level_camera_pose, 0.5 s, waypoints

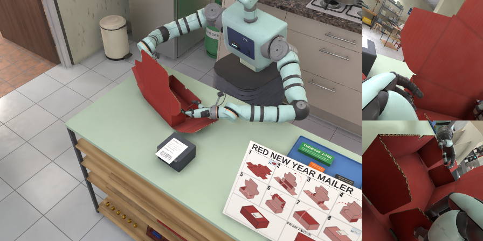R -138 1048 1256, -23 96 -16, 55 -1 -83, 0, tips 14 40 100, 17 49 105, 3 48 105. L 37 1022 1098, -64 23 74, 75 -3 66, 37, tips 19 -5 101, 13 -73 101, 5 -36 62. Base. Camera 1102, 0 71 70, 100 -1 0
R465762564477596484555499417000t500500500i500500500m500500500 L509755525436523574575497566037t500500500i500500500m500500500 B500500500

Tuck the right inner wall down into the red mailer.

R465763564477596485556500417000t499524484i499475486m500496499 L509756524436523574575498566019t494489493i500509494m500500498
